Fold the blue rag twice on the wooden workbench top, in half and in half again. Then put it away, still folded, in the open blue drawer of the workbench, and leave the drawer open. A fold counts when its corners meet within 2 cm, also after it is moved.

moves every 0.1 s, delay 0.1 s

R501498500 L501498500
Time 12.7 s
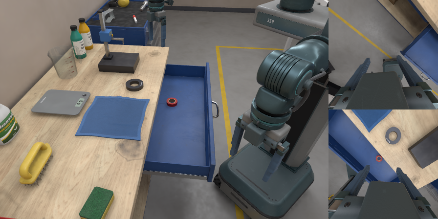C541 R492616502500600500438500578080e517553505 L550616333500600500438500578080e571553348

R497498495500501502500 L497498504500501502500
R491498487500503504493 L490498511500503504493
R482498477500506506500 L481498519500506506500
R474497468500508509488 L473497525500508509491
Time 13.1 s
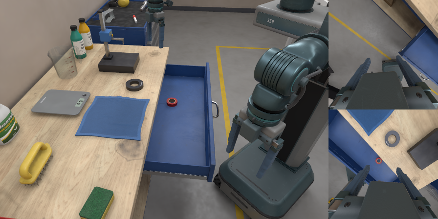C541 R489616498496600500440498580080e517553502 L547616336496600500440498580073e570553350

R471496463500509510500 L469496529500509510500
R470495462500509511489 L469495529500509511495
R470494461500509511500 L468494530500509511500
R470493461499509511496 L469493529499509511496
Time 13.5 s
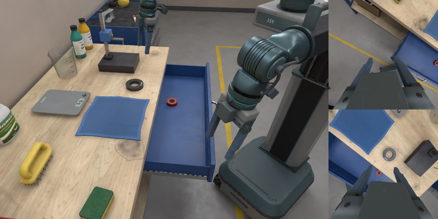C541 R476615481481598502453489587063e513553488 L533615349481598502453489588063e567553360

R470492462498508511500 L469492529499509511500
R471491463498508511495 L469491529498508511495
R471490463498509511500 L468490530498508511500
R471489462497509511496 L469490530498508511496
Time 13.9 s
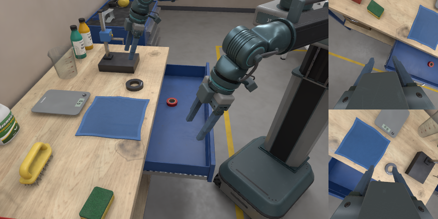C541 R462612464466594503467485593054e508553473 L519612362466594503467485593054e563553371

R471489462497508511500 L469489529497508511500
R471488463497507511495 L469488529497508511495
R471487463497507511500 L470487529497508511500
R471486463496508511496 L470486529497508511495
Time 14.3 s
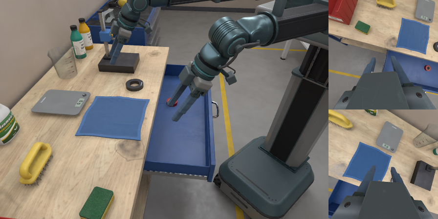C541 R449608447452587504481485597045e503553457 L504608375452587504481485597045e558553381

R471485463496508511500 L470486528496508511500
R471485463496507511495 L469485528496507511496
R471484464495506511500 L469484529496507511500
R472483464495506511496 L470483529495507511496
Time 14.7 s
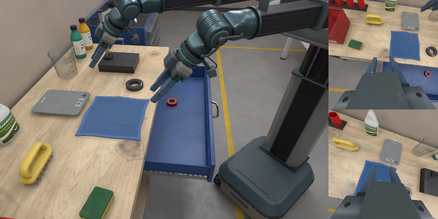C541 R435603430439579505495489599036e497553441 L490603387439579505495489599036e553553391

R472483463495507511500 L470483528495507511500
R472482463495506511500 L470482528495506511500
R476483468496505510500 L474484524496505509500
R482486477496504507500 L481487519496504507500
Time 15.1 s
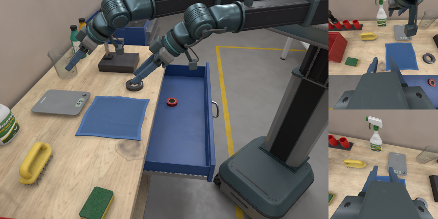C541 R422596414428569506506497600032e490553426 L476596400427569506506497600032e547553402

R490491487497502504500 L490490511498502505500
R497494495499500502497 L498494505499501502497
R501496499500500501500
hold
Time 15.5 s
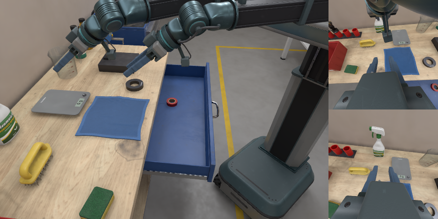C541 R418594409424565506509500600032e487553419 L472594404424565506509500600032e544553406

R502497500
hold
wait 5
L502497500
hold
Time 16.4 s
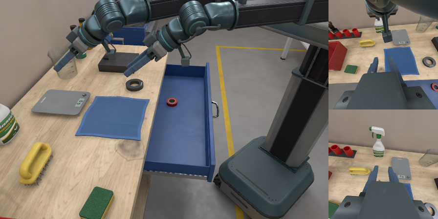C541 R418594409424565507509500600029e487553419 L472594404424565506509500600029e544553406

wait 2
R501499500 L502498500
R501502500e499505499 L502502500e500505499
R501506500e499509499 L501506500e499509499
R502511500e500514499 L501511500e499514499
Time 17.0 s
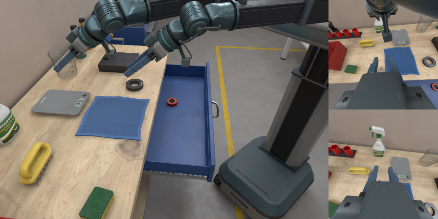C541 R418595409424565507509500600029e487554419 L473595404424565507509500600029e545554406

R502516500e499518499 L501515500e499518499
R501520500e498520499 L501519501e499520499
R501523500e497522499 L501523501e497522499
R501525501e497522500 L502525500e497522499
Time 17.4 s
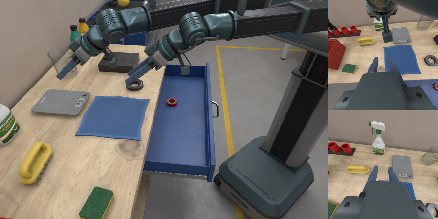C541 R418602409424565506509500600029e487561419 L472602404424565507509500600029e545561406

R501523501e497522500 L502524500500500501500e498522499
R502523500e498521499 L501523500e498521499
R502522499e499521499 L501521500e499521499
R502523500e498521499 L501522500e499521499
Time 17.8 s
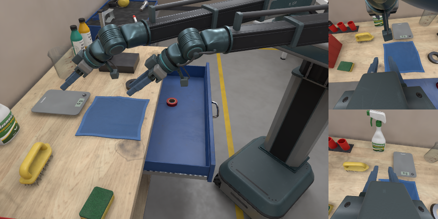C541 R418613409425566506509500600029e486571419 L472613404425566506509500600029e544571406

R501522500e498522499 L502523500e499522499
R501522500e498522499 L501523500e499522499
R501522500e499521499 L501522500e499521499
R502522500e499522499 L501522500e499522499
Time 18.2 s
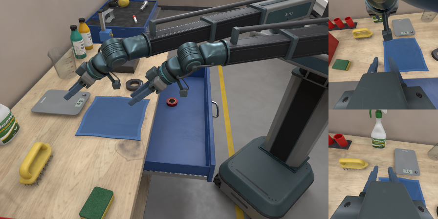C541 R418623409425566506509500600029e486581419 L472623404425566506509500600029e544581406

R502522500e499521499 L502522500e499521499
R501522500e499521499 L502522500e499521499
R501522500e498521499 L501522500e499521499
R501523500e498522499 L501523501e498522500
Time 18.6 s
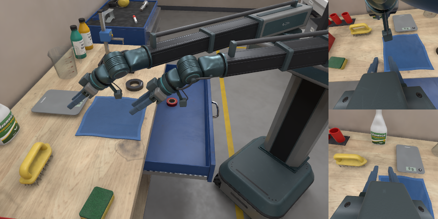C541 R418633409425566506509500600029e486591419 L473633404425566506509500600029e544591406

R501522500e499521499 L501522501e499521500
R501522501e499521500 L501522500e499521499
R502522500e499521500 L501522500e499521499
R501521500e499521499 L501522500e499521499
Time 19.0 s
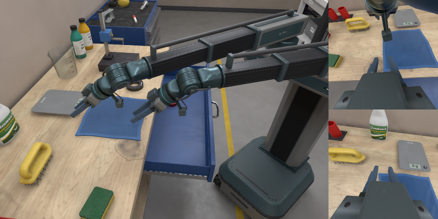C541 R418643409425566506509500600029e486601419 L472643404425566506509500600029e544601406

R501522500e498522499 L501523500e499522499
R501522500e498521499 L501522500e499521499
R501522500e499521499 L502521500e500521499
R501519500e500521499 L502519500e501521499
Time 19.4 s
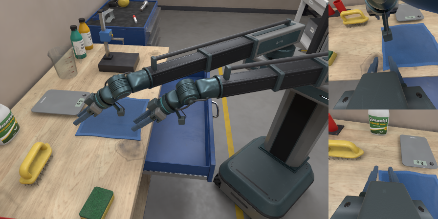C541 R418653409425566506509500600029e486611419 L472653404425566506509500600029e544611406

R502515500e502521499 L501515500e502521499
R502510500e502514499 L501510500e501514499
R501504500e500507499 L501504500e500507499
hold
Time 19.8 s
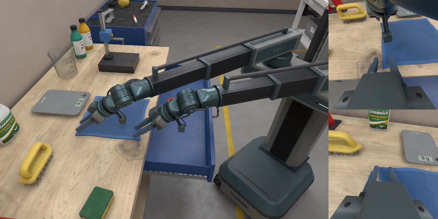C541 R418661409424565507509500600029e487620419 L472661404424564507509500600029e545620406

hold
hold
R501499500500500499500 L501499501500500499500
R501501500500500498500 L502502502500500498500
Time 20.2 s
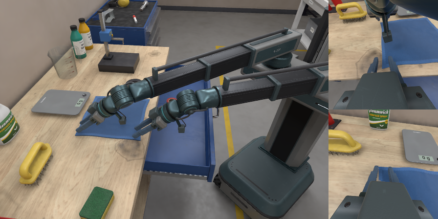C541 R418661409424565507509500600029e487620419 L472661404424565507509500600029e545620406

R501502501500500498500 L502503502500500497500
R501502501500500497500 L501503502500500497500
R501502500500500497500 L501503502500500497500
R501502500499500497500 L501503501500500497500
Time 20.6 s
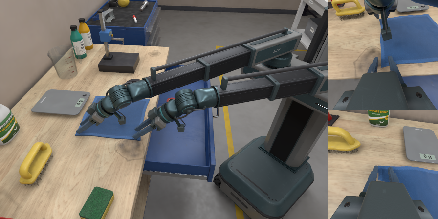C541 R418663409427568507509500600029e485620419 L473663405427568507509500600029e543620406

R501502500499500497500 L501502500500500497500
R501502500500500497500 L501503500500500497500
R501502500500500497500 L501503500499500497500
R501503500500500497500 L501503500499500497500
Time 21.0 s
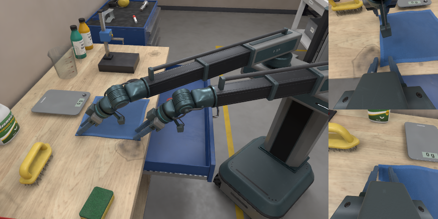C541 R418665409430571506509500600029e483620419 L472665405430572506509500600029e541620407

R501502500500500497500 L501503500500500497500
R501502500499500497500 L501503500500500497500
R501502500499500497500 L501503500500500497500
R501502501500500497500 L502503500500500497500
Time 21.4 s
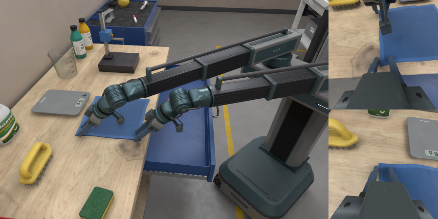C541 R418667409434575505509500600029e481620419 L472667405434575506509500600029e539620407

R501501500500500498500 L502501500500500498500
R501497500500500500500 L501498500500500500500
hold
hold
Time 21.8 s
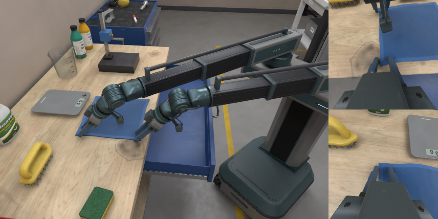C541 R418668409435576506509500600029e480620419 L473668405435576506509499600029e538620407

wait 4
R501499500 L501498500
R501500500500500498500
R501501500500500498500
R501498500500500500500 L501498500500500500500
hold
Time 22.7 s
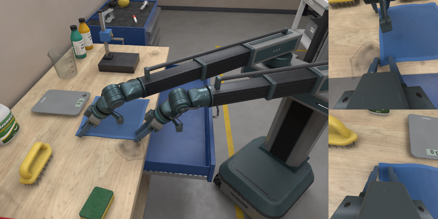C541 R418668409436577506508500600029e479620419 L473668405435576506509499600029e538620407

hold
hold
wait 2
R501500503499500499490 L501499502500500499490
R501501505499500498490 L501500505500500499480
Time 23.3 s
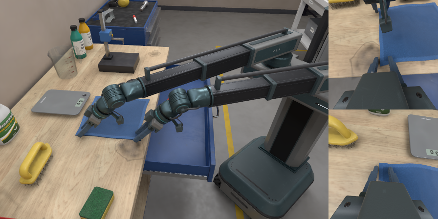C541 R418668409435576506508500600029e480620419 L473668405435576506509499600029e538620407

R501500507500501498490 L501500507
R501500508500501499500 L500500506499500499471
R501500506499500499490 L500500506
R501500507499500499491 L501500505
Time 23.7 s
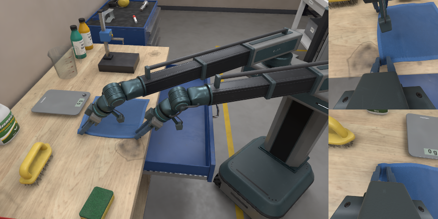C541 R419668412436577506509500600012e480620421 L473668407436576506509499600011e538620409

R500501504500500499495 L501500503
R500501503500500499495
hold
R500500500500501500500 L500499501500500500500
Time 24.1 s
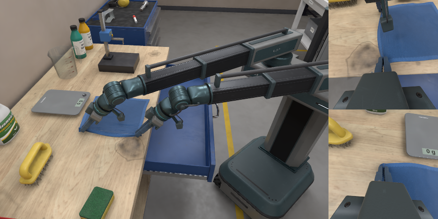C541 R419668413436577505508500600004e480620423 L473668408436576506508500600003e538620410

R500495501500501503500 L500494502501500503500
R500490501500500506490 L500489502501500507500
R501485503499499509500 L501485504500500509500
R502483504498499509500 L501484505499500509500
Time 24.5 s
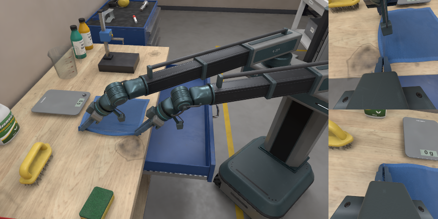C541 R418666413432573505509501600004e482620423 L473666409431572506508499600003e540620410

R502488503 L501488503
R501494501500499502500 L501494501500500502500
hold
hold
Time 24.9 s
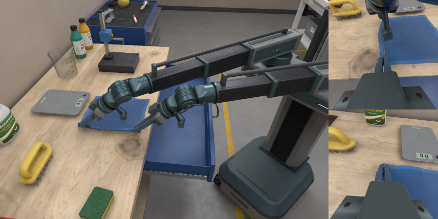C541 R419663414427568503507503600004e486620425 L473662410426568506508500600003e544620412

hold
R502492501498499504500 L501493502498500504500
R502485504496498508500 L501487505497499508500
R503480509492496510500 L502482510496498510500
R503479513488495510500 L501479513495497511500
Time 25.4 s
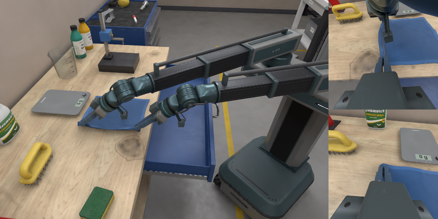C541 R419661415423564501506506600004e489620428 L473660411423563504507503600003e546620414

R502480516486493508500 L501480516493496510500
R502482517485492506500 L501483518492496508500
R502485519484492504500 L501485519492496507500
R502487519484492502500 L501487519492496505500
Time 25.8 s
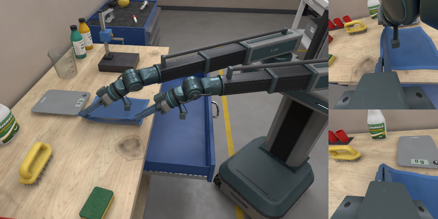C541 R420653422417553481494526596004e494620445 L473653418415552494501513599003e551620425

R502489520484491500500 L501489520492496504500
R502490520485491498500 L501490521492495503500
R502492521485491496500 L502492522492495502500
R502493522485490494500 L502493523492495500500
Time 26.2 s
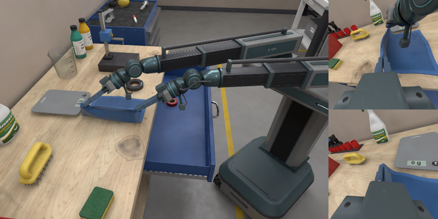C541 R420649431421546460483547586003e493620465 L473649427412545483494525597003e553620438

R502494523486490492500 L502495523492495499500
R503496524488490491500 L501497525492495498500
R503499526490490489500 L502499527493495496500
R502502529492491487500 L502502530494495495500
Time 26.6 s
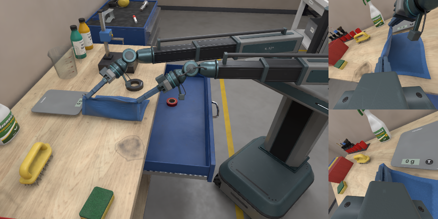C541 R420648441433544440478566572003e487620485 L473648437415543471487536592003e552620454

R502509533496493487500 L503509534496496492500
R502516536502495487500 L503517537499497489500
R502523531508497488500 L503524531503499487500
R501527524512499489500 L503528523506500485500
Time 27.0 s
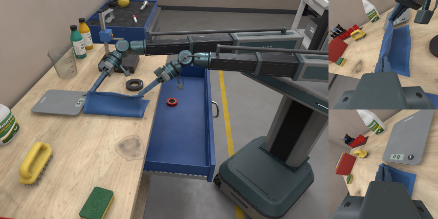C541 R420653456449552431484573566003e477620502 L474652452422551464487543589003e547620471

R501523513512500491500 L502523513506500487500
R501515506509501494500 L502515506505500491500
R501506501505501497500 L502507501503500495500
hold
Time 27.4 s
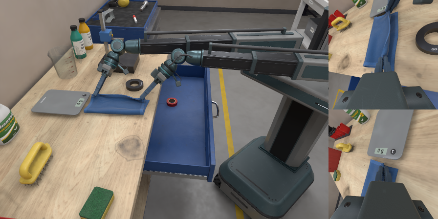C541 R420663463458568440493564577003e472620503 L474663459433567468494537593003e541620474

R501498500
hold
hold
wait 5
R502498500500500500512 L501498500500501500513
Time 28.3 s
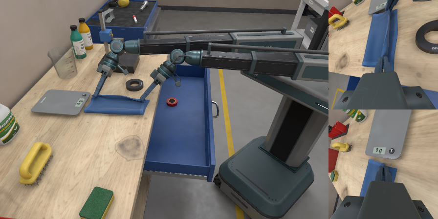C541 R420664463458569441493563577003e471620503 L474663459434569469494537593003e540620474

hold
L502498499500500500500
hold
hold
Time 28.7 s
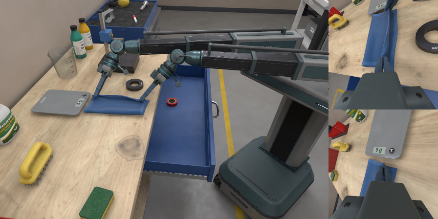C541 R420664463458569441493563577007e471620503 L474664459434569469495537593008e540620473

hold
R501497499
hold
R501496501500500500524 L501497502500500500524
R502493507498500501500 L501496507500500501500
R502490511496500503500 L502495510499500502500
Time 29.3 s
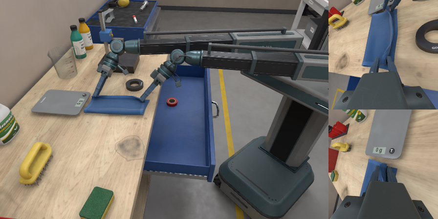C541 R420664463458569441493563577029e471620503 L474663459434569469495537593030e540620474

R502490508496500503500 L502494508498500503500
R502491504497500503500 L502493504498500504500
R502489502496500503500 L502490503498500505500
R503486503496500505500 L504487500497501506500
